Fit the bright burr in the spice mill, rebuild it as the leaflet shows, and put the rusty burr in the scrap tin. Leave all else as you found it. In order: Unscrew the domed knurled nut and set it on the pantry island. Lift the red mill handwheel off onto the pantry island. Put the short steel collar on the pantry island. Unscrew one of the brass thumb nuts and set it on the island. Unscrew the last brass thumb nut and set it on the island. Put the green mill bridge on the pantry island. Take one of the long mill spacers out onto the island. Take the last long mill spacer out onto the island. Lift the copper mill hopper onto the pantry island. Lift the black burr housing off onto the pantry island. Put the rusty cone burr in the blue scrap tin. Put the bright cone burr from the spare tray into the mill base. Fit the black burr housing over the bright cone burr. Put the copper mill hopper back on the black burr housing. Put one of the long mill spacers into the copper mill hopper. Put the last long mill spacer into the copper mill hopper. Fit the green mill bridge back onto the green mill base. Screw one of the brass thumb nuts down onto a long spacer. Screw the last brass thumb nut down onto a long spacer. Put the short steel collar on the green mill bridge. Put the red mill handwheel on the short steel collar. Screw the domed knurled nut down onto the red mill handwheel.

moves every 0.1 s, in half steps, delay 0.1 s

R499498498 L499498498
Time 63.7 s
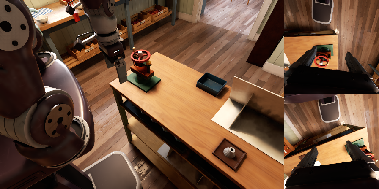C548 R473592360500600501448499585094e457482318 L448587420500600499447500585094e414480387

B500500498
B499501492
B498502484
B497502476
B496503469
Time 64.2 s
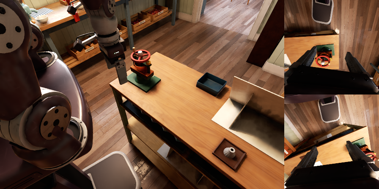C548 R473591359500600501451499587094e457482317 L450587419500600499450501587094e415480387

B495504461
B494505454
B493505448
B493506442
B493507437
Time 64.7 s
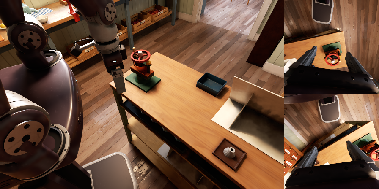C548 R474591346500600501468499595094e449482308 L463587410499600499468501595094e423480386

B492507431
R499500498 B491507427
B491508425
B490509422
B490509419
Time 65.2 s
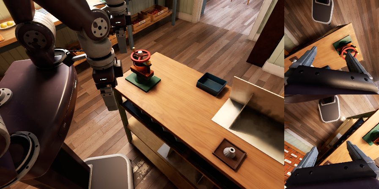C548 R472592331500600501493499600094e440482301 L478587395499600499493500600094e431480383

B490508418
B490508419
B490509419
B491509420
B491508422
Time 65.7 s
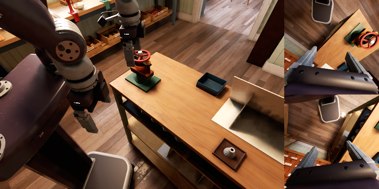C548 R464592313501600501524499597094e424482295 L489587373499600500524500597094e441480375

B491508425
B491508428
B491507432
B492506437
B493506443
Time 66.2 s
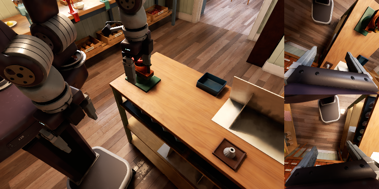C548 R453592301501600500550499587094e409482294 L493587351499600500550500587094e448480366

B494505449
B495505455
B495504462
B496503469
B497502477
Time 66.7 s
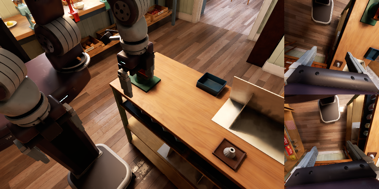C548 R444592294501600500564499577094e399482296 L493587337499600500564501577094e451480359

B498502485
B499501493
hold
hold
R497502499 L497500499
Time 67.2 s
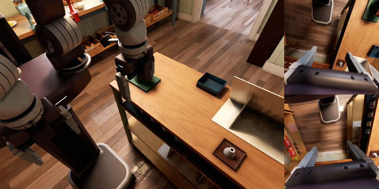C548 R442592293501600500567499574094e397482296 L492587334499600500567501574094e451480358

R497512499e500512500 L497510499e500512500
R497526499e498530501 L497528499e500530500
R498540501e500540500 L498542501e500542500
R498548501e504544499 L498548501e503544498
R498548501e506544498 L498548501e505544497
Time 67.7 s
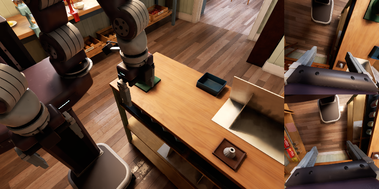C548 R442599293501600500567499574094e397488296 L492595334499600500567501574094e452485357

R497542499e502542499 L497542499e502542499
R497536499e496540501 L497534499e497540502
R497524499e490534499 L497522499e492534506
hold
hold
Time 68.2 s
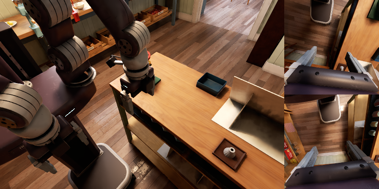C548 R442609293501600500567499574094e397499296 L492605334499600500567501574094e451496357

hold
hold
hold
L497496517500508500460
L497492536500518500460
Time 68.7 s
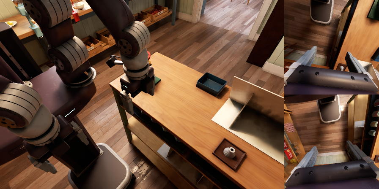C548 R442609293501600500567499574094e397499296 L492604334499600500568501574093e451497358

L497494564500526500463
L497500589502534499500
L495504604502538499500
L498504608502538499500
L497506610502538499500
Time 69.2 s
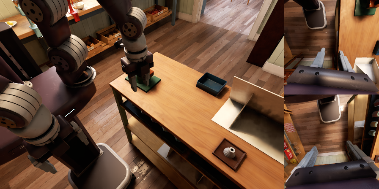C548 R442609293501600500567499574094e397499296 L492604356499600499586501551042e447495365

L496506609504538499500
L496508609504538499500
L499508609504538499500
L499508609504538499500
L496510609504538499500
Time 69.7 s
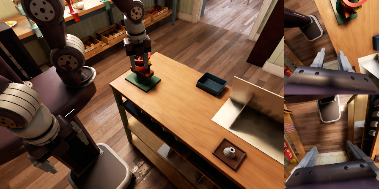C548 R442609293501600500567499574094e397499296 L492606385500600498599501517042e449496372

L497510610504540499500
L496510609504538499500
L495510607504538499500
L496512609506538501500
L497514603506538501500
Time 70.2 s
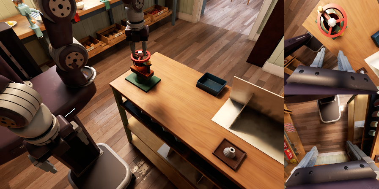C548 R442609293501600500567499574094e397499296 L492610414500600498598499480042e455499385

L497516596504538499500
L497516572503530501500
L497512543503522501500
L499506520
hold
